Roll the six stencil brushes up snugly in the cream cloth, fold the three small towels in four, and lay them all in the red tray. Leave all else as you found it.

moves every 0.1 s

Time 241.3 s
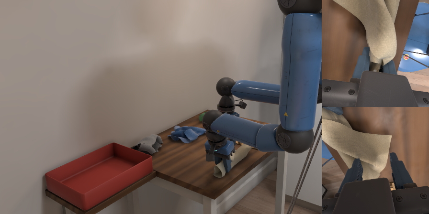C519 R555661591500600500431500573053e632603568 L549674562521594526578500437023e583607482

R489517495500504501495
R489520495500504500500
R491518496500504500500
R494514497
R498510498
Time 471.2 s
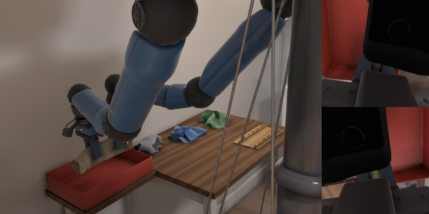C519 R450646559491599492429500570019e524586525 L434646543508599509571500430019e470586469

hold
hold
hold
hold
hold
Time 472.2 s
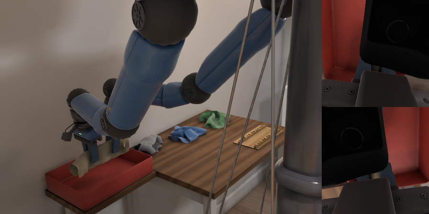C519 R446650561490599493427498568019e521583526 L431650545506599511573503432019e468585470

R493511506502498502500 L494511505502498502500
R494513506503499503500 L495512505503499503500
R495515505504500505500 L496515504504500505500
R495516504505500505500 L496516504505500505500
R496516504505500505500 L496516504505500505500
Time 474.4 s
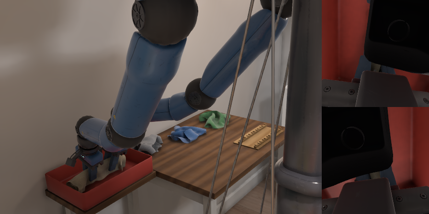C519 R440669565470595512429469564019e525587523 L426669549487595530571530436019e472590465

R502503498 L502503498
R503504497 L503503497501500501500
R504505497501500501500 L504504497
R504505497 L504505497
R504506496 L504505496500500500500
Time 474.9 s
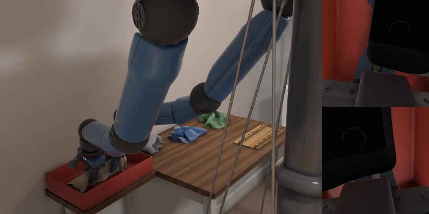C519 R441670564468593515430466563019e528590521 L427670548485593532570533437019e474592463

R504506496500500500500 L504505496
R504506496 L504505497500500500500
R503505497500500500500 L503505497500500500500
hold
hold
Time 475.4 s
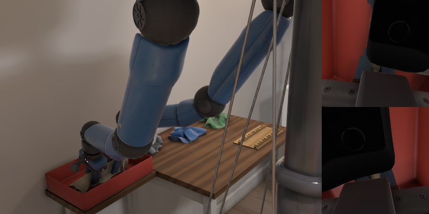C519 R443670563467593516431464562019e530592519 L428670546484593534570535438019e476594460

hold
hold
hold
hold
hold
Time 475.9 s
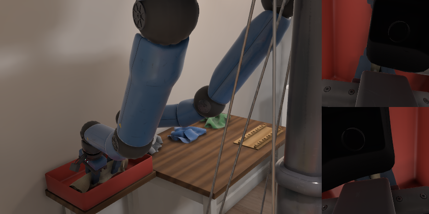C519 R443670563467593516431464562019e530592519 L428670546484593534570535438019e476594460

hold
hold
hold
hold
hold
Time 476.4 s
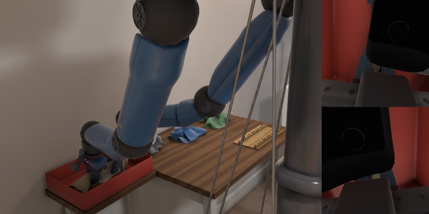C519 R443670563467593516431464562019e530592519 L428670546484593534570535438019e476594460

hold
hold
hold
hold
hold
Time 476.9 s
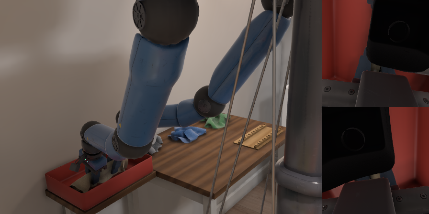C519 R443670563467593516431464562019e530592519 L428670546484593534570535438019e476594460

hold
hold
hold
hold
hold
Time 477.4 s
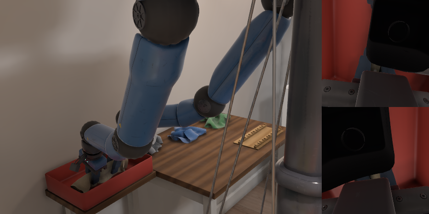C519 R443670563467593516431464562019e530592519 L428670546484593534570535438019e476594460

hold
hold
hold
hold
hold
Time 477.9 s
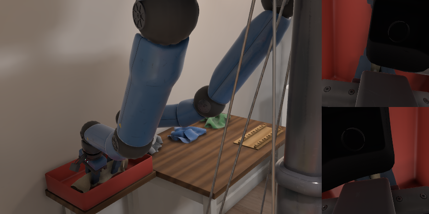C519 R443670563467593516431464562019e530592519 L428670546484593534570535438019e476594460

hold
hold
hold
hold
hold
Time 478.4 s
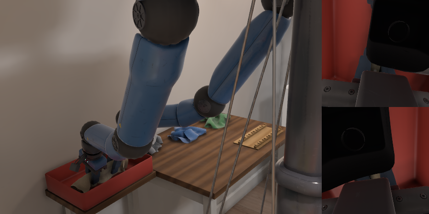C519 R443670563467593516431464562019e530592519 L428670546484593534570535438019e476594460

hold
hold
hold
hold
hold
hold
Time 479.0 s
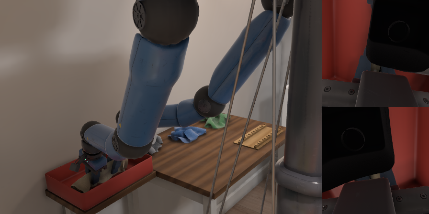C519 R443670563466593516431464562019e530592519 L428670546484593534570535438019e476594460

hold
R502504499499500499510 L501503499499500500510
R503504499498500498505 L502503499498500500505
R503503498 L502503498498500499500
R503503498498500498506 L502502498498500499507
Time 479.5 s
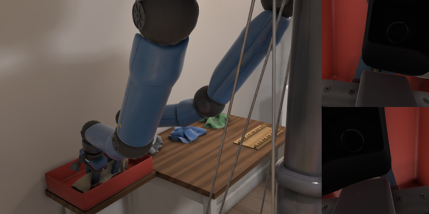C519 R443670563467593515430466563023e530592519 L428670546484593533570534437019e476594460

R503502498498500498500 L502502498498500499500
R502499498498500498500 L502499498499500499503
R503498497498500498503 L503499497498500498500
R503498497498500499503 L503499497498500498500
R503499497498500498500 L503499498498500498500
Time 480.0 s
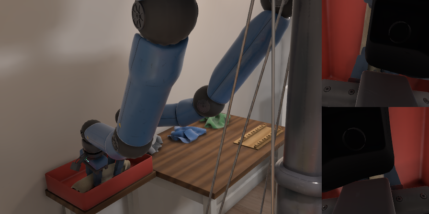C519 R445671561471595512429470564028e530592519 L430670545486595530571530436027e476594461

R503500498497500497500 L504500497497500497500
R503500498497500497500 L503499497497500496500
R503500497497500497500 L503500497497500496504
R503500496497500496503 L503500497497500497500
R503499497497500496500 L503499497497500497505
